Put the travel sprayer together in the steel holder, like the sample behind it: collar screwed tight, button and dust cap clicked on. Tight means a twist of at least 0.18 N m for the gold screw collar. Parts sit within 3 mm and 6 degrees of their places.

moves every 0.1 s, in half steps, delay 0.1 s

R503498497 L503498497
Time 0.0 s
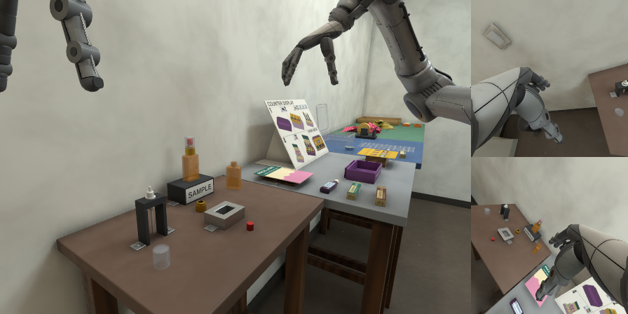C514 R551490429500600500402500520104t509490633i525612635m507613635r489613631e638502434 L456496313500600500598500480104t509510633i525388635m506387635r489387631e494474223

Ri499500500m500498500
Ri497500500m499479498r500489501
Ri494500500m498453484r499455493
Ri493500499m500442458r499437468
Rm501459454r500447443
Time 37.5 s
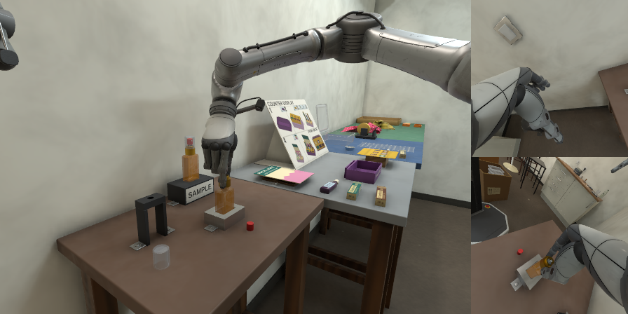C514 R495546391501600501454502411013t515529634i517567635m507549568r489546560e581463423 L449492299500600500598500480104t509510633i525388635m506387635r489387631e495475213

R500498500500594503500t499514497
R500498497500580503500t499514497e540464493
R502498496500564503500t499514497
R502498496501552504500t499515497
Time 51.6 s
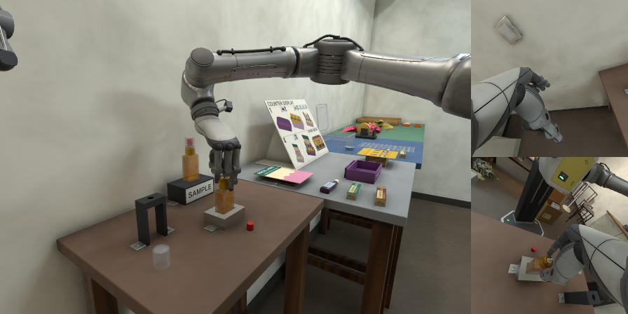C514 R496547390498600498570500428022t514524634i517577636m507547580r489543571e559479418 L449492299500600500598500480104t509510633i525388635m506387635r489387631e495475213

R504496499506392497500e438504456
R503498500507392499500e451488458
R503498500506394500500e460478463
R503496500504402499500e476472471
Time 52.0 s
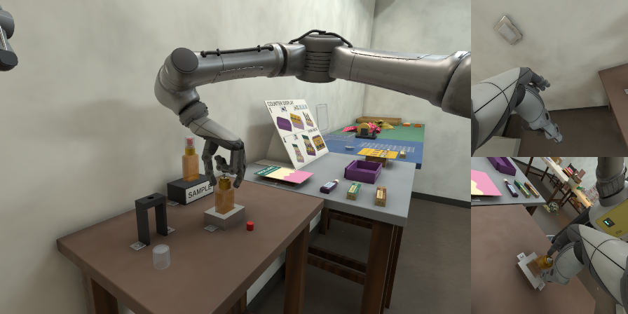C514 R496547390499600498600501498022t514524634i517577636m507547580r489543571e551476411 L449492299500600500598500480104t509510633i525388635m506387635r489387631e495475213

R503496500504426499500
R500496500504462499500
hold
hold
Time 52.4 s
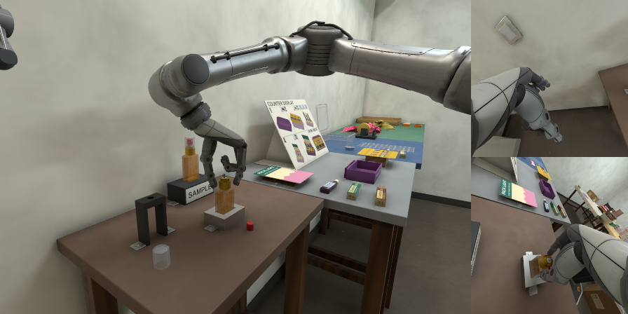C514 R496547390500600499595500532022t514524634i517577636m507547580r489543571e550474409 L449492299500600500598500480104t509510633i525388635m506387635r489387631e495475213

hold
R503496497501500501500t501503500i500495499
Rt501505500i500493499
R503498500
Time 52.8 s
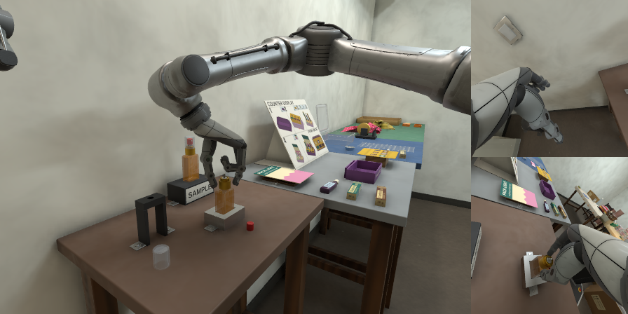C514 R496547390500600500595500532018t515527634i517574635m507547580r489543571e550474410 L449492299500600500598500480104t509510633i525388635m506387635r489387631e495475213

Rt501504500i500496500
R501498499t501504500i500496500
Rt500499500
Rt500504499i500496499
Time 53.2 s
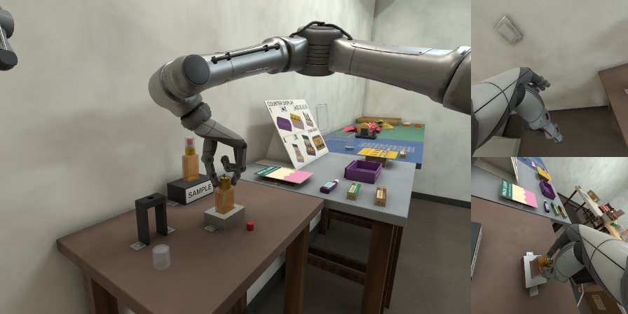C514 R496547391500600500595500532014t515529634i517570636m507547580r489543571e550474410 L449492299500600500598500480104t509510633i525388635m506387635r489387631e495475213

Rt501515496i502486496m500500498r500500498
Rt503526491i504477491m500500496r500500497
Rt503528490i504475490r500500497
R501498499500516500500t503527490i504474489m500500497r500500497e493498493
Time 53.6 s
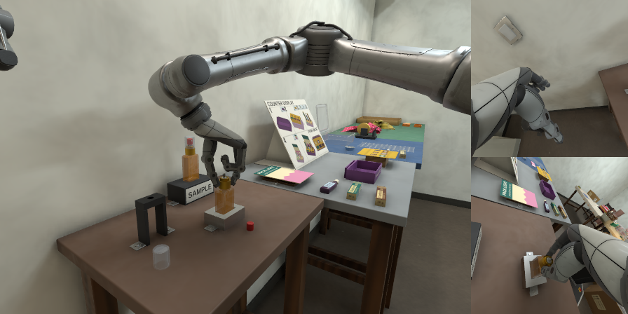C514 R496547391500600500595500532010t516532634i518569635m507547576r489543568e550474410 L449492299500600500598500480104t509510633i525388635m506387635r489387631e495475213

R501498499500550500500t502527491m500500497r500500497
R502498496500582500500t502527491m500500497r500500497
R501500499500600500500t503527490m500500497r500501497e507506507
R501498499499608501500t503527490m500500497r500501497
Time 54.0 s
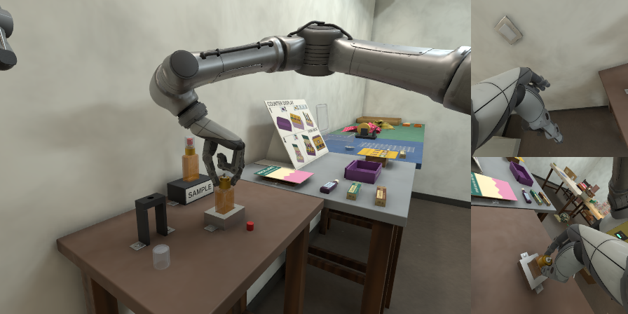C514 R496547390500600501596500471010t516532634i523568635m507547572r489544564e551474410 L449492299500600500598500480104t509510633i525388635m506387635r489387631e495475213

R501498499499610501500t504527490m500500497r500501497e532498525
R501498499499610501500t504527490m500500497
R501498499499612501500t504527490i498474489m500501497r500501498e559492538
R503498500499612501500
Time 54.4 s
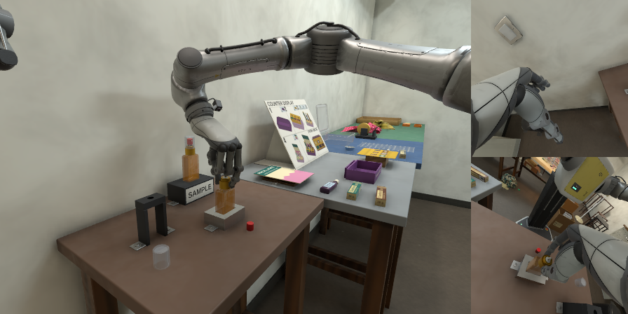C514 R495547390500600501553501416010t515532634i519568635m507548569r489545561e561472417 L449492299500600500598500480104t509510633i525388635m506387635r489387631e495475213

R501498501499610501500e581482537
R501498499497610503500
R501498499497610503500e587472526
R501498499500608503500
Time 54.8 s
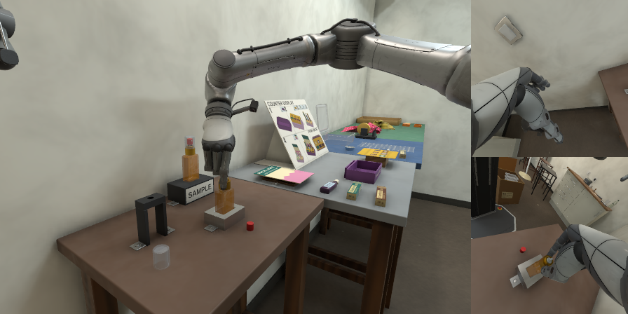C514 R495547391501600501476501403011t515532634i516568635m507548568r489546561e579467424 L449492299500600500598500480104t509510633i525388635m506387635r489387631e495475213

R501498499500600503500
R501498499500590503500e552462498
R503498497498574504500
R503498497501560504500
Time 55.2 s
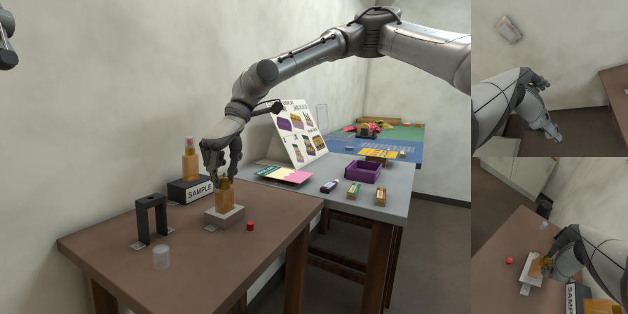C514 R495547391501600500421501438011t515532634i516568635m507548568r489546561e591459424 L449492299500600500598500480104t509510633i525388635m506387635r489387631e495475213

R503498497500554503500
R503498494500550503500e511494500
R505500493501556501500e519540523
R504500496501568501500e516562532
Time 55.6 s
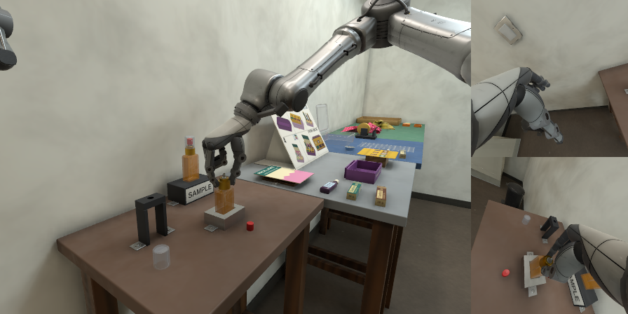C514 R495547391502600501404502473011t515532634i516568635m507548568r489546561e594458425 L449492299500600500598500480104t509510633i525388635m506387635r489387631e495475213

R501498499500578503500e500554524
R501498499500590503500
R503498497500602503500
R502498496501610501500e415486472
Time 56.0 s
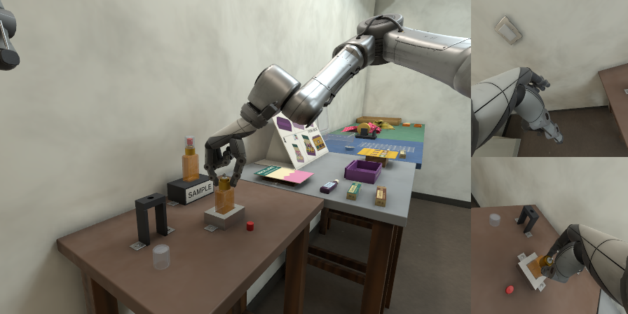C514 R496547391500600499407501538011t515532634i516568635m507548568r489546561e591465427 L449492299500600500598500480104t509510633i525388635m506387635r489387631e495475213

R502498496501610501500t504527490i505475490r500501500
R502498496501610499500t504527490e390470446
R503500497503610497500t504527490
R503500497503610497500e394476432
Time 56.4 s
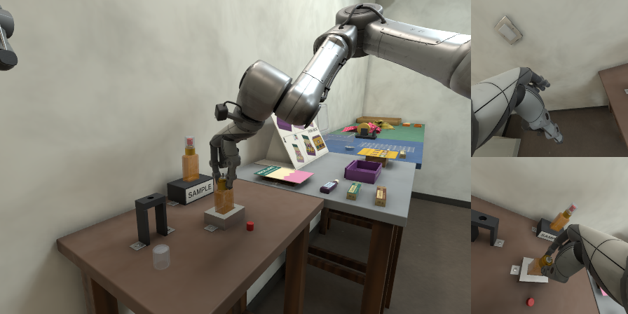C514 R496547391499600499463501593010t516532634i522569635m507548568r489546560e571460418 L449492299500600500598500480104t509510633i525388635m506387635r489387631e495475213

R504498496502610496500
R503498494502604496500e418488437
R503500494502594496500i499474489e429490440
R503498494502562496500
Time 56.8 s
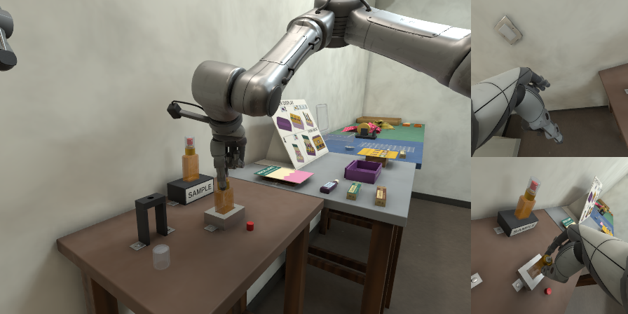C514 R496547391499600500537501593011t516532634i520569635m507548568r489546561e556457406 L449492299500600500598500480104t509510633i525388635m506387635r489387631e495475213

hold
Ri505476490
hold
R501498499500502500500t505523492i503479492
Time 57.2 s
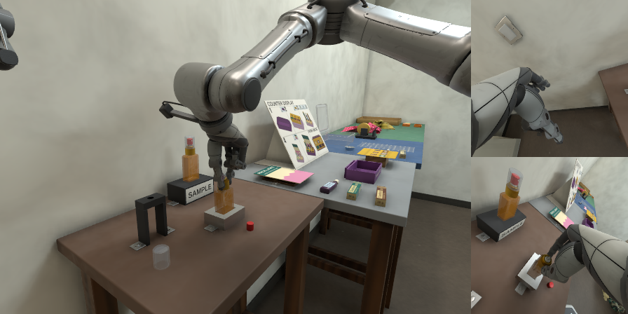C514 R496547391500600500546500589010t516532634i520568635m507548568r489546561e554456404 L449492299500600500598500480104t509510633i525388635m506387635r489387631e495475213

Rt502510498i499490497
Rt500499500i498500500
Ri499501500
Rt500500499
